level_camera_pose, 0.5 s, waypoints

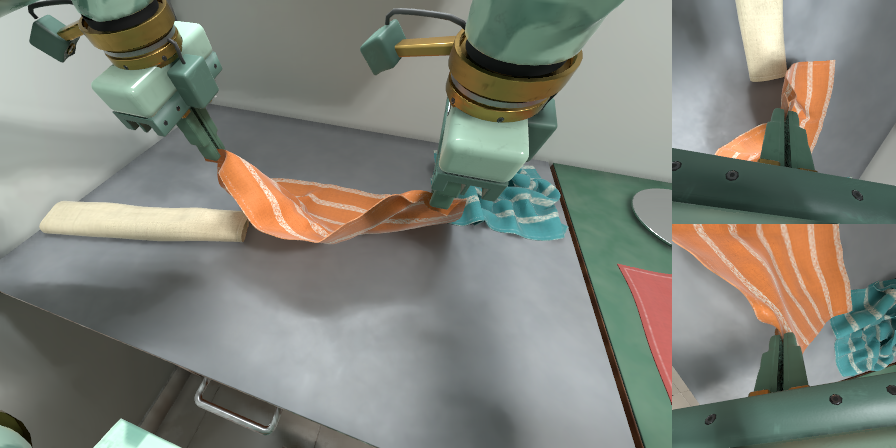R 116 200 210, 7 98 19, 30 -20 93, 2. L -163 201 300, 6 98 20, 31 -21 93, 2. Base. Head 18 50. Camera 1157, 0 77 64, 100 0 0
R529550303507598519530480593002 L459550325506598520531479593002 B500500500 E500500

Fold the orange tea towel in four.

R529546302507598519530479593005 L459546325506598520531479593000
